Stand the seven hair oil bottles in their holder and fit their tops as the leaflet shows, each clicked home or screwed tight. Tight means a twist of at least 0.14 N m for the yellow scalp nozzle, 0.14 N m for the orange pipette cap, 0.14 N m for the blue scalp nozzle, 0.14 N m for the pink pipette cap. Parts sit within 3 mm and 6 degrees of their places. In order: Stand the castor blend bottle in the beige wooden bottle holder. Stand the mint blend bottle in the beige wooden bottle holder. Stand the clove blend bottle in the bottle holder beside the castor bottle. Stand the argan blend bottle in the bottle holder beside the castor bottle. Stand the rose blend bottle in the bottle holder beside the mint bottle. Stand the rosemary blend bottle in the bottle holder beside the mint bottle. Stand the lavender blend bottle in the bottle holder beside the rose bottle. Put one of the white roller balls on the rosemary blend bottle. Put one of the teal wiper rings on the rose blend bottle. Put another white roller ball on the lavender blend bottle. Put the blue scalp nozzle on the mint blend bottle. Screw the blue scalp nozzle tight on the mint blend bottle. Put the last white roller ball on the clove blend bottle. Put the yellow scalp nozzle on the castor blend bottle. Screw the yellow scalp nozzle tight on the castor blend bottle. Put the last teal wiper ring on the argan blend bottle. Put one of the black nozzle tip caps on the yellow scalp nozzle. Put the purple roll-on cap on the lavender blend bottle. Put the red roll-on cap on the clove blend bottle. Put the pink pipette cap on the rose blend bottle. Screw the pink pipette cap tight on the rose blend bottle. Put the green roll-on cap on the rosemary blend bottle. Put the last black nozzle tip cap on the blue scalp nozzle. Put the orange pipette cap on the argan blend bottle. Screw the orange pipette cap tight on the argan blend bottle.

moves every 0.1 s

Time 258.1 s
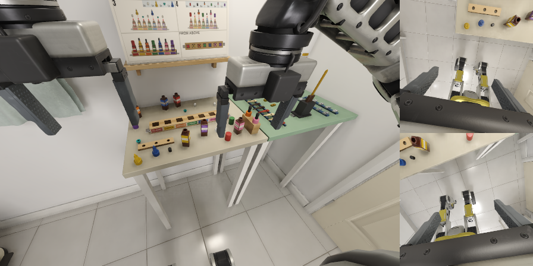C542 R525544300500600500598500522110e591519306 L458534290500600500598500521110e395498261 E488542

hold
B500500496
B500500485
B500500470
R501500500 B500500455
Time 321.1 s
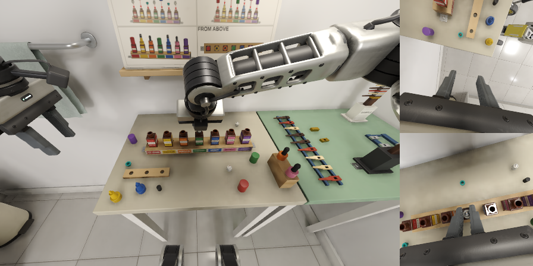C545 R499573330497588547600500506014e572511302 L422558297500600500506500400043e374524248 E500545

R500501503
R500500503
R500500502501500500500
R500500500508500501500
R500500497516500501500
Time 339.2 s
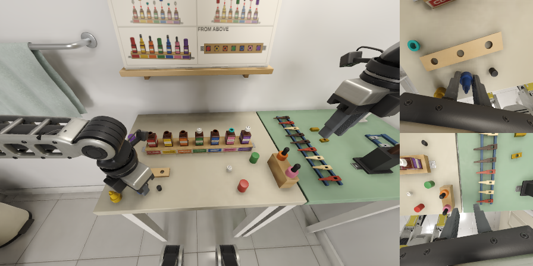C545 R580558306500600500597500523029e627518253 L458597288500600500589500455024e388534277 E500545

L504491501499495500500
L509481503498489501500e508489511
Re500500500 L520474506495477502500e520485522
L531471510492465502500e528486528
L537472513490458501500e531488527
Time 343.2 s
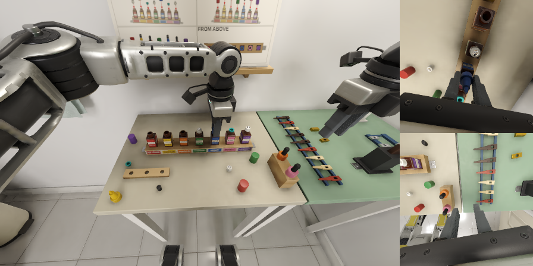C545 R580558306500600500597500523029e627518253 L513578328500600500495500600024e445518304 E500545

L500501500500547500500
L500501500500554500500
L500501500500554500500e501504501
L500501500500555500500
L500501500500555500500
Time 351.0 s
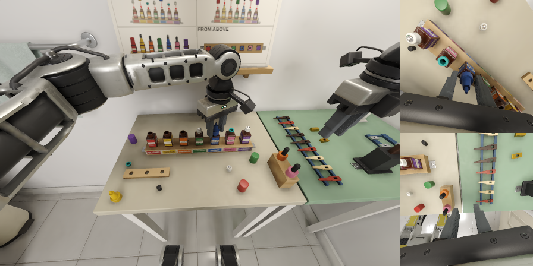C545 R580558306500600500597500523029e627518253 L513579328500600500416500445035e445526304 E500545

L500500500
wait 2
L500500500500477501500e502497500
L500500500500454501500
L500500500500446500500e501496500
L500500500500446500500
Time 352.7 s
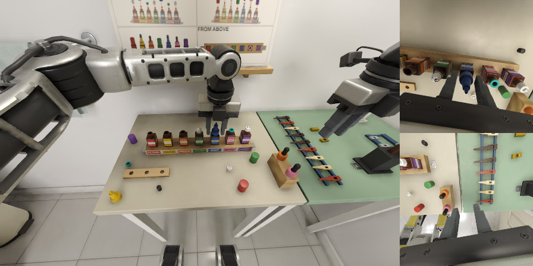C545 R580558306500600500597500523029e627518253 L513579328500600500600500508035e445522304 E500545

L500500500500445500500
L500500500500446500500
L500500500500446500500e500494499
L500500500500445500500
L500500500500445500500
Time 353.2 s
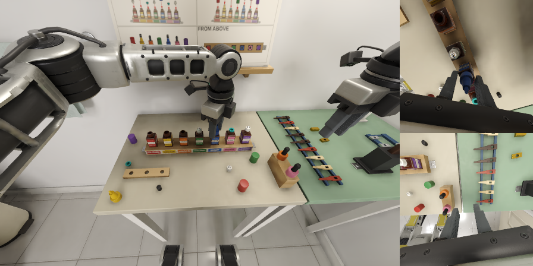C545 R580558306500600500597500523029e627518253 L513579328500600500553500585035e445520304 E500545

L500499500500449500500
L500499500500466500500e500494499
L500500500500484500478
hold
L500500500500499500500
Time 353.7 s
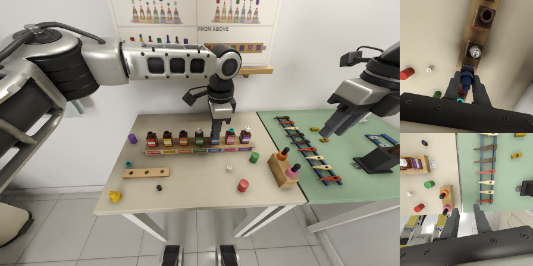C545 R580558306500600500597500523029e627518253 L513579328500600500491500600024e446518304 E500545

hold
hold
hold
L500500500500523500500
L500501500500546500500
L500501500500554500500
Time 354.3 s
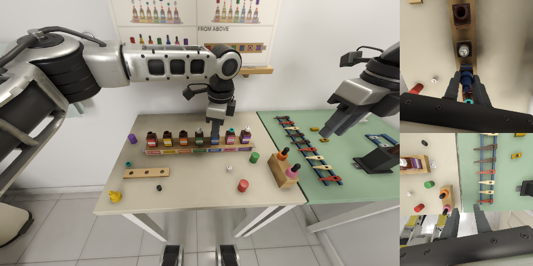C545 R580558306500600500597500523029e627518253 L513579328500600500534500594024e446520304 E500545

L500501500500555500500e498503500
L500501500499555500500
L500501500499555500500
L500501500500554500500e498503500
L500500500500554499500
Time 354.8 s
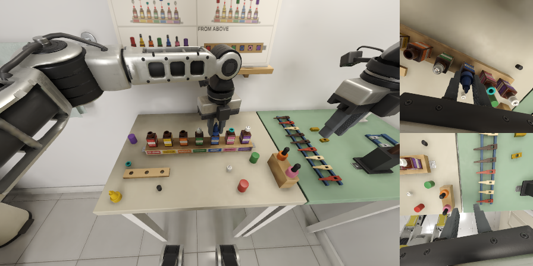C545 R580558306500600500597500523029e627518253 L513579328500600500598500518024e445522304 E500545

L500500500500555500500
L500501500500555500500e499502500
L500501500500555500500
L500501500499555500500
L500501499499554500500
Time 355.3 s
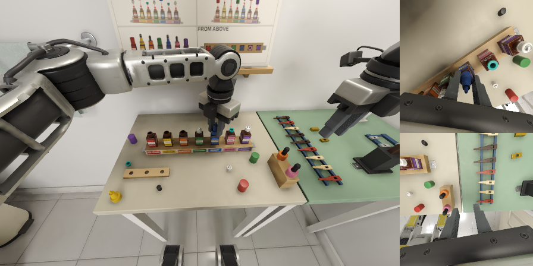C545 R580558306500600500597500523029e627518253 L513579329500600500564500424024e445524304 E500545

L500501499500554500500e499501500
L500501499500555500500
L500501499499555500500
L500500499499555500500e500501500
L500500499499555500500
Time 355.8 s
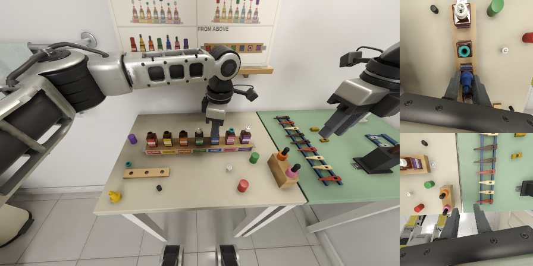C545 R580558306500600500597500523029e627518253 L513579329500600501476501403024e445525304 E500545

L500501499500555500500
L500500499500551500500
L500500499499534501500
L500500499499516501514
L500500499500507500510
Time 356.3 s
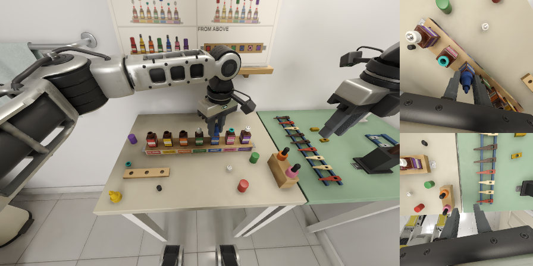C545 R580558306500600500597500523029e627518253 L513579328500600500417500444038e445526304 E500545

hold
L500500501500500500500
hold
L500500500
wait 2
L500500500500475500500e501495500
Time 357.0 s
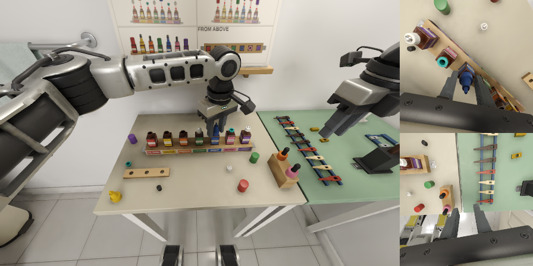C545 R580558306500600500597500523029e627518253 L513580328500600500416500445034e445526304 E500545

L500500500500454500500
L500500500500463500500
L500500500500481500478
L500500500500493500500
L500500500500498500500
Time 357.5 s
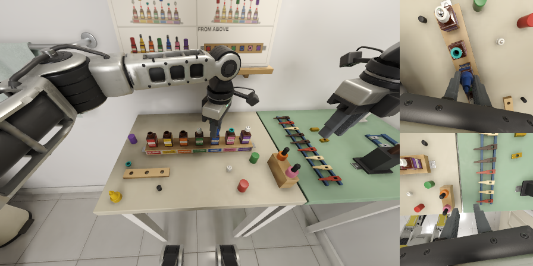C545 R580558306500600500597500523029e627518253 L513580328500600500455500411024e445525304 E500545

hold
hold
hold
L500500500500523500500
L500500500500542500500
L500500500500533500500e501498500
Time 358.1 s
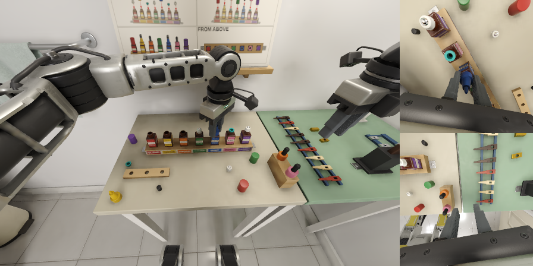C545 R580558306500600500597500523029e627518253 L513580329500600500436500423025e445526304 E500545

L500500499500516500500
L500500499500510500500
L500500499499509500500
hold
L500500500500502500500
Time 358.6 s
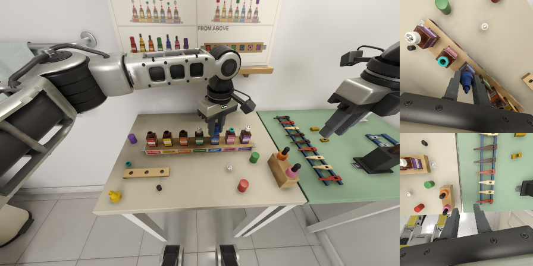C545 R580558306500600500597500523029e627518253 L513579328500600500417500444024e445525304 E500545

hold
hold
L500500500500500500515
L500500500500500500511
hold
